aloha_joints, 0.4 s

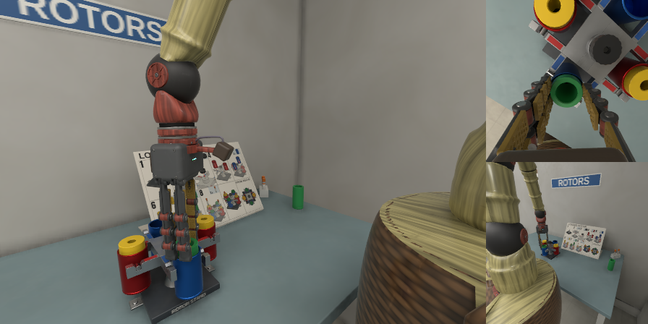R joints -49 8 38 105 0 29 -6, 335 354 140, 0 0 -100, 82 -57 0, 43. Torso joints 281. Base. Camera -45 396 349, 91 -38 -18, -39 -92 -2
[-0.859, 0.145, 0.657, 1.826, 0.001, 0.507, -0.106, 0.32, 0.281, 0.000, 0.000, 0.000]

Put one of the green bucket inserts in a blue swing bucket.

[-0.859, 0.147, 0.657, 1.824, 0.001, 0.508, -0.106, 0.42, 0.281, 0.000, 0.000, 0.000]
